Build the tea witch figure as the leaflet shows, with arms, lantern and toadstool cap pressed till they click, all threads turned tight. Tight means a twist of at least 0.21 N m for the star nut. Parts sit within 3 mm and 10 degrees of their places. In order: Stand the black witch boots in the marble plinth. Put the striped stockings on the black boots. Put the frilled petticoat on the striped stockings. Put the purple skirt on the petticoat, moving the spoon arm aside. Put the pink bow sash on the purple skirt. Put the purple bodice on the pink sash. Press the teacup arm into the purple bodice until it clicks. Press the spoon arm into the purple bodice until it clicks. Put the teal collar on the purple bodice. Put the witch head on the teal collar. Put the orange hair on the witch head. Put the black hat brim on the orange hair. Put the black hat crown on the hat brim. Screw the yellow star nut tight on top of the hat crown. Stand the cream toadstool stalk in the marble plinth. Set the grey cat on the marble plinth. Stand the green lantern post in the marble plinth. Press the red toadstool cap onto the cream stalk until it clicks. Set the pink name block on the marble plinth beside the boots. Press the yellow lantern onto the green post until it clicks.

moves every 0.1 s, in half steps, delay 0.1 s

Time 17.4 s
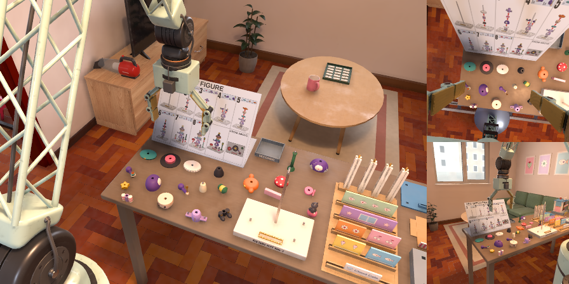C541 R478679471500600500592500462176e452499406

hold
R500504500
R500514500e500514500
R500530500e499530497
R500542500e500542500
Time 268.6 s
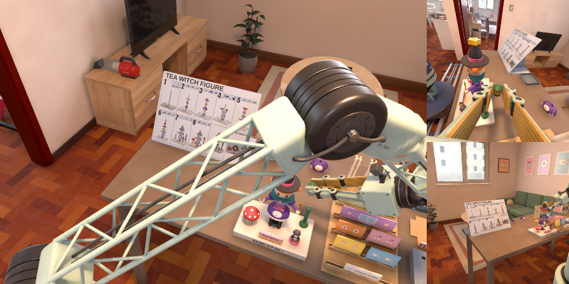C541 R587693417435556551561498579027e549574354

R497518466504466516500
R497512477503478511500
hold
hold
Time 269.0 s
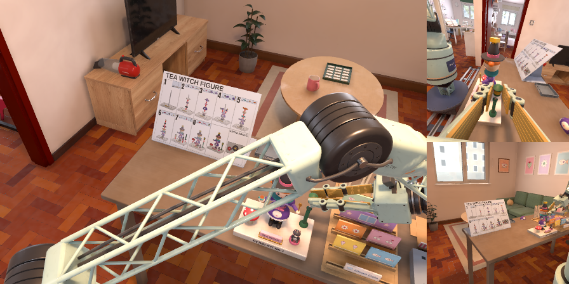C541 R587696409419547536540499592027e559591357

hold
hold
R500512500497500501500
R500522500496500502500
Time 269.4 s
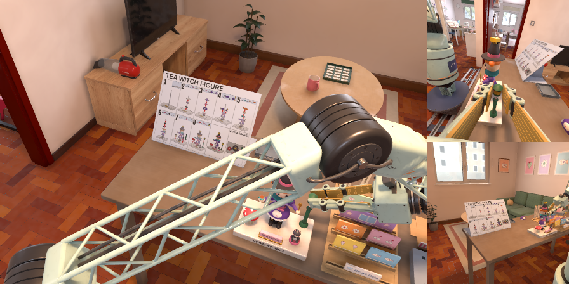C541 R586697409418546534539500592027e559592358

R500522500
R500516500
R500512500
R500512500499500497500
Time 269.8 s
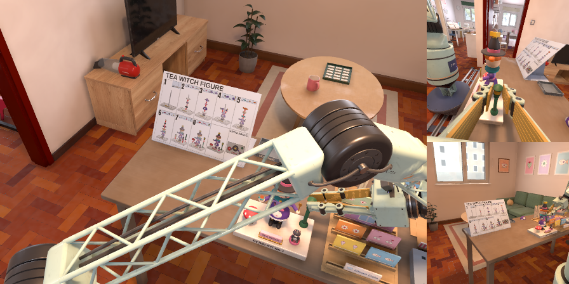C541 R587701409418545534538502592027e561596358

R500508500
hold
hold
R500502500498500499490
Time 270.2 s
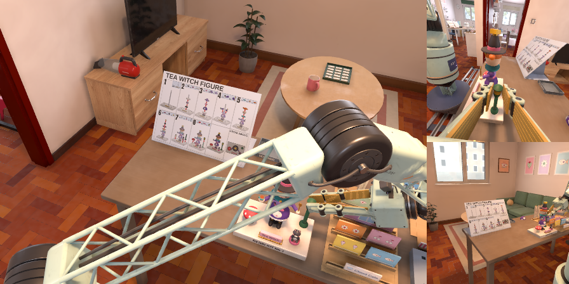C541 R587702409418546533538501592027e561596359

R500504500
R500506500
R500508500500500500500
R500508500
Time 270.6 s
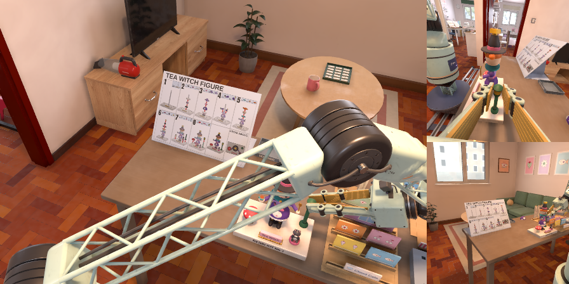C541 R587702409418547533538502592027e561596359

R499510502
hold
hold
R500506500
R500502500
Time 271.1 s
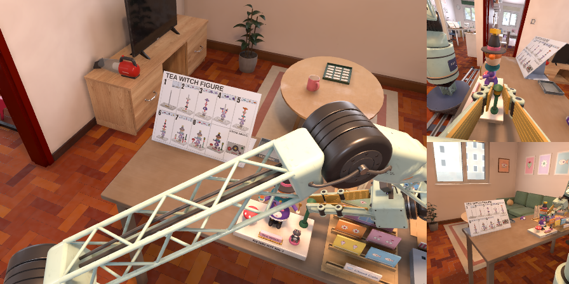C541 R587702409418546533538501592027e561597359

R498496499
R498490499
R500490500
hold
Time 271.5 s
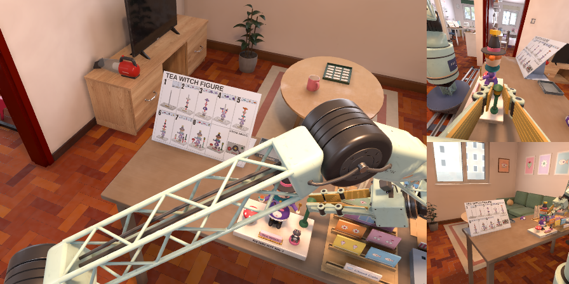C541 R586701409418547534539501592027e561595358

hold
hold
hold
R500506500
R500512500500500500517
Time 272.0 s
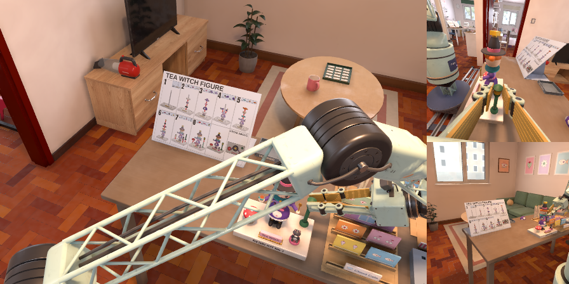C541 R587701409418547533538502592027e561595359

hold
hold
hold
R500496500
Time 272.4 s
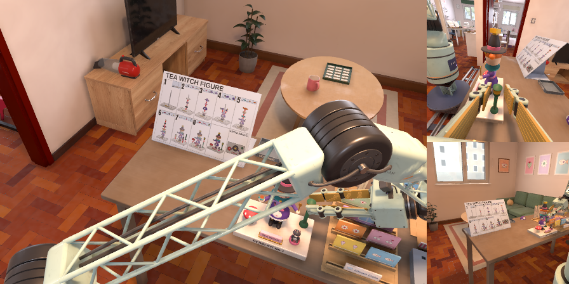C541 R587702409418547533538501592044e561596359

R509478496497500494500
R520456493494500487500
R529430486491502479500
R536416486490502473500
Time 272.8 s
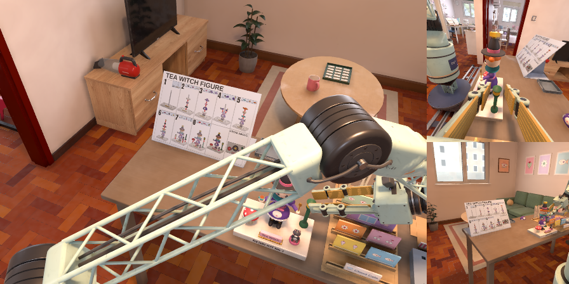C541 R589698408420551532539502592044e559592358

R537408484491502472500
R537418487490502473500
R528436488491502479500
R517456494495500485500
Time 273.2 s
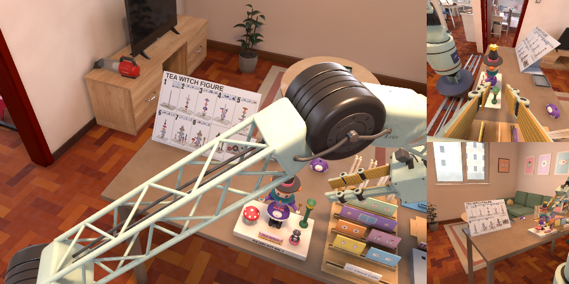C541 R597679405432567530541501591044e549575355

R508480498
hold
hold
R500500500
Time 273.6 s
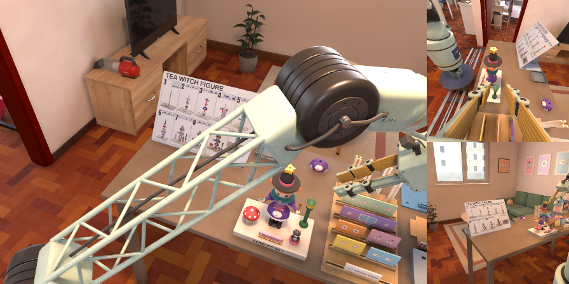C541 R599673404437572528541500591044e545570355

hold
hold
hold
hold
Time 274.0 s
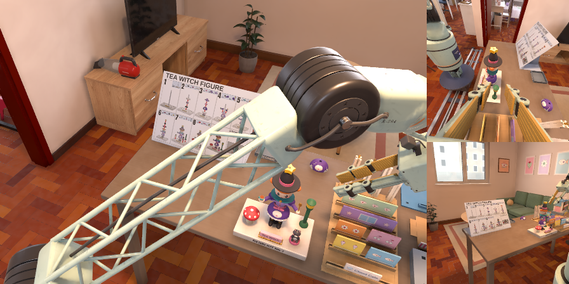C541 R599673404437572528541500591044e545570355

hold
hold
hold
hold
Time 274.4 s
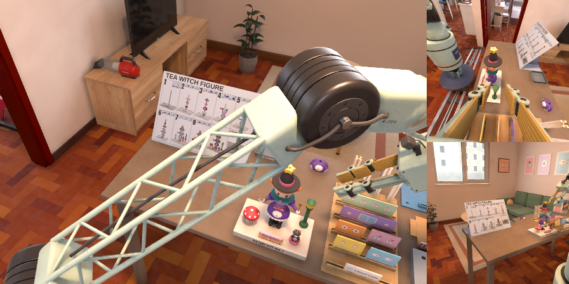C541 R599673404437572528541500591044e545570355

done
